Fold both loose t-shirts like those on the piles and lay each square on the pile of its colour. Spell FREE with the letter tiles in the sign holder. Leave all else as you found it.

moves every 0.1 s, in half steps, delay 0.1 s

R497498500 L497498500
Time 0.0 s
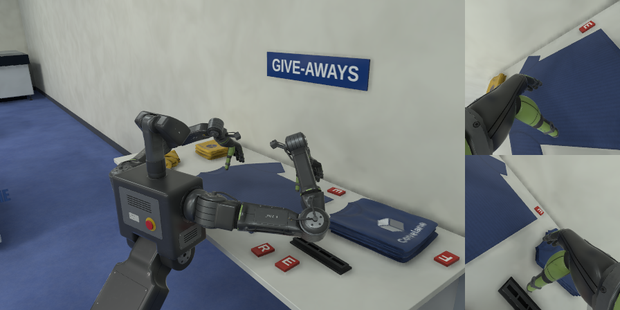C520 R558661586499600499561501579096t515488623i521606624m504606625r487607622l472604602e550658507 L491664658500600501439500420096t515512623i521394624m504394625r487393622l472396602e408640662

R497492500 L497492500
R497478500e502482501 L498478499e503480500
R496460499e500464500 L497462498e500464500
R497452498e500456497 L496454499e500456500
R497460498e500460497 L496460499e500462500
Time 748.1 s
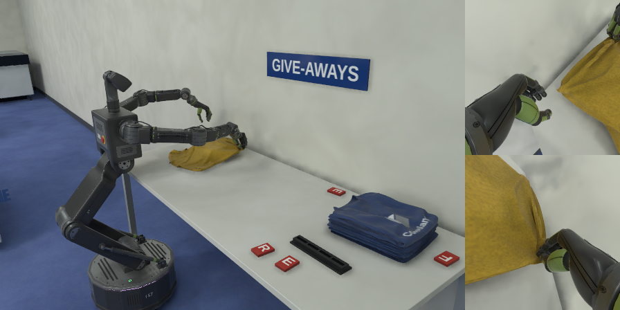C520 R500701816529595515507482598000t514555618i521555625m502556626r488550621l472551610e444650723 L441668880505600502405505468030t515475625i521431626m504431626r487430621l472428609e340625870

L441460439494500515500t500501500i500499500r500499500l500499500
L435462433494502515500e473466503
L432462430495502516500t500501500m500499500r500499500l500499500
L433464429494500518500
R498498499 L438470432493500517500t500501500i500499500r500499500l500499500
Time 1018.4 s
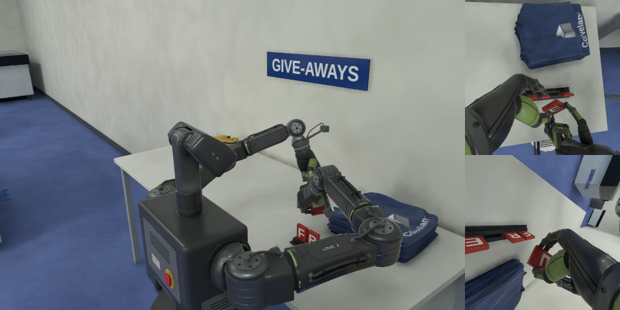C520 R562666546551564558414538533045t515518624i524578625m506578625r490542556l478542551e574632440 L564653563497567426449436443035t515478624i524428625m506428625r490460566l479461559e479628576

L496530462t500499500i500501500r500500501l500500501
R498498499 L496526468500500500500t501494499i500503499m500503499r500500499l500500499
L497520473t500501500i501500500m500501500r499500500l500501500
L497510483i500499501
Lr500500501l500500501
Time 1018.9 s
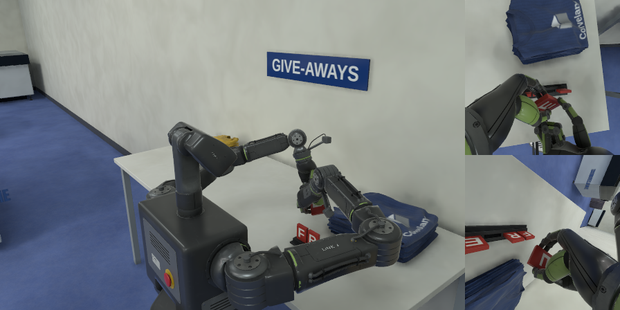C520 R562666546551564558414538533045t515518624i524578625m506578625r490542556l478542551e573632440 L563660555496568427449436443029t515475624i524431625m506430625r490460566l479461559e478632577

hold
Li500500499
Li500503499
Lt501494499i500505499m500502499r500500499l500500499
L501498498t500498500i500502500m500502500
Lt501491498i500503499m500504499r500500499
Lt500501501i500499501m500501501r500500501l501500500
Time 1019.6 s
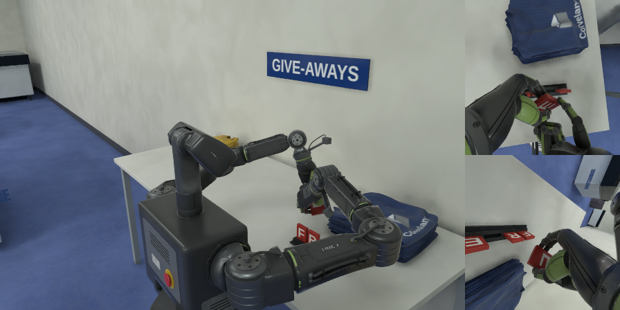C520 R562666546551564558414538533045t515518624i524578625m506578625r490542556l478542551e573632440 L563660555496568427449436443026t515473624i524433625m506432625r490460566l478461559e478632578

Lt500495499i500503499m500502499r500500499l501500499
L497498498t499500501i500503501m500503501r500500501l500500501
Lt499498501i500504501m500504501
Lt500499501i500503501m500503501l500500501
Lt500497500i500506499m500505500
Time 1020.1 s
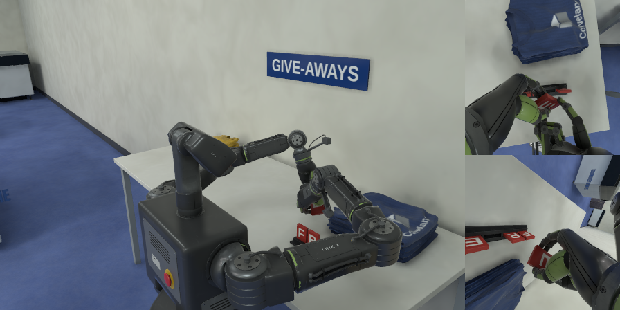C520 R562666546551564558414538533045t515518624i524578625m506578625r490542556l478542551e573632440 L563660555496568427449436443018t515470624i524437626m506436625r490460567l478461560e478632578

Lt500495500i500507499m500505500r500500499
Li500506500m500505500
Lt500496500i500499500m500505500
Lt500496499i499503499m500503499
Lt501485495i498509497m499507496r500499498l500500498
L500498497t503476490i497514495m499512494r500500497l501500497
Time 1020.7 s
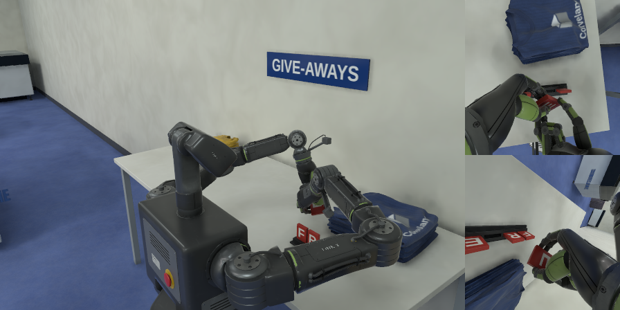C520 R562666546551564558414538533045t515519624i524578625m506578625r490542556l478542551e573632440 L563660555496568427449436443010t515466625i524441626m507442626r490460566l479461560e478632578

Lt503473488i497515494m499513493r500500497
Rt500522495m501489497r500501500 Lt503473488i497516493m499514493r500500497l501499497
Lr500500497
Lr500500497l500500498
Li498516494r500500497l500500498
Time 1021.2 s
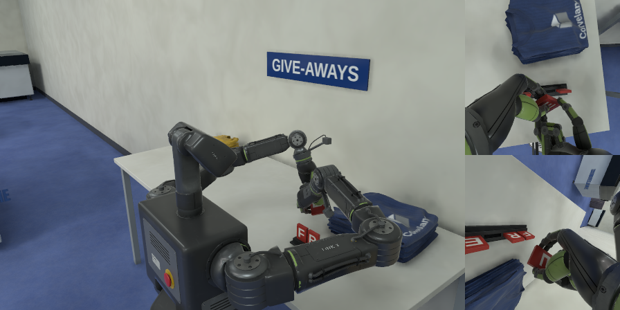C520 R562666546551564558414538533045t515518624i524578625m507578625r490543556l478542551e573632440 L563660555496568427449436443006t515464624i523443626m506442625r490460561l479460556e478632578

Rt501516497i499492499m500492498
Rt500506500i500497500m500497500 Lr500499497l500499498
Rt500499500i500501500m500501500
Rt500497500i500503500m500503500
Rt500496500i500505500m500505500 Lr499499499l500499499
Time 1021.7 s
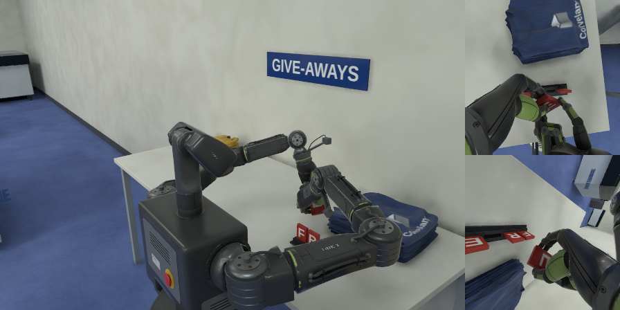C520 R562666546551564558414538534048t515516624i524579625m507579625r490543556l478542551e573632440 L563660555496568427449436443006t515464624i524443626m506442625r490459557l479459552e478632578

Rt500489500i500509500m500509500r500498503l500498504
Rt500492500i500506500m499505500r500497504l500499503
Ri500502500r500498506l501498505 Lr500498499l500500499
Rl501499503
Rl500500502
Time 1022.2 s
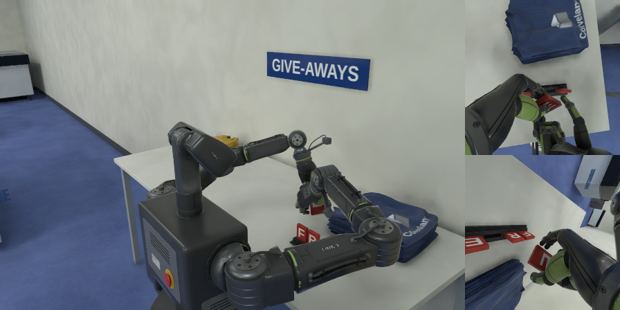C520 R562666546551564558414538533065t515507624i524587626m506587625r490540561l479540555e573632440 L563660555496568427449436443006t515464624i524443626m506442625r490457556l478458551e478632578

Rr500500502l500500502
Rr500500502
Rr500500502l500500502
R496496495r500500502
R488484486l501500501
R477470473t500499500m500501500
R472464467
